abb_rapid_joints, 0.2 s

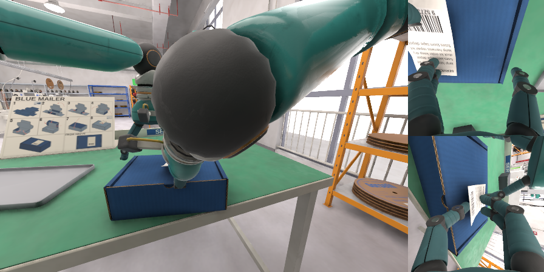R joints 104 37 -101 126 22 -88 125, 481 -1 113, 83 14 -53, 54 -2 84, 17, tips 0 -19 146, 12 16 147, -12 16 147. L joints 96 33 -71 68 85 -91 -38, 570 69 96, 2 4 -100, 4 100 4, 126, tips 0 75 146, 12 -74 146, -12 -74 147. Torso joints 460. Base. Head -9 14. Camera 198 -14 237, 96 -15 -24, -16 -99 0
T_ROB_R: MoveAbsJ [103.9,36.5,-101.2,126.5,22.0,-88.1,124.6], vmax, fine, tool0;
T_ROB_R: g_MoveTo 17.5;
T_ROB_R: Set_thumb [0.0,-18.7,145.6];
T_ROB_R: Set_index [11.5,15.9,146.9];
T_ROB_R: Set_middle [-11.5,15.7,146.6];
T_ROB_L: MoveAbsJ [96.1,33.4,-71.1,67.9,84.7,-90.6,-37.9], vmax, fine, tool0;
T_ROB_L: g_MoveTo 126.1;
T_ROB_L: Set_thumb [0.0,75.2,145.7];
T_ROB_L: Set_index [11.5,-73.9,146.5];
T_ROB_L: Set_middle [-11.5,-74.3,146.5];
Set_torso [460.3];
Set_base [0.0,0.0,0.0];
Set_head [-9.0,14.0];

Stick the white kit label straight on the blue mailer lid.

T_ROB_R: MoveAbsJ [104.0,36.6,-101.1,126.6,22.1,-88.2,124.6], vmax, fine, tool0;
T_ROB_R: g_MoveTo 16.3;
T_ROB_R: Set_thumb [0.0,-17.9,145.6];
T_ROB_R: Set_index [11.5,15.8,147.0];
T_ROB_R: Set_middle [-11.5,15.8,146.6];
T_ROB_L: MoveAbsJ [96.4,32.3,-72.1,66.8,84.2,-91.4,-37.9], vmax, fine, tool0;
T_ROB_L: Set_thumb [0.0,74.4,145.0];
T_ROB_L: Set_index [11.5,-73.3,147.3];
T_ROB_L: Set_middle [-11.5,-70.7,147.7];
